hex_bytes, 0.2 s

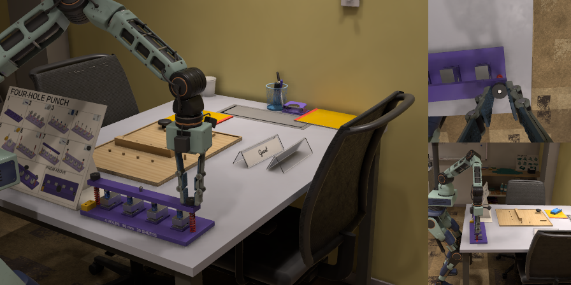R -70 646 1410, 0 100 0, 92 0 -39, 25. Base. Camera 762, -1 34 94, 100 2 0

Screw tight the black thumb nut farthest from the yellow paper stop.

800800800800800800888800800800
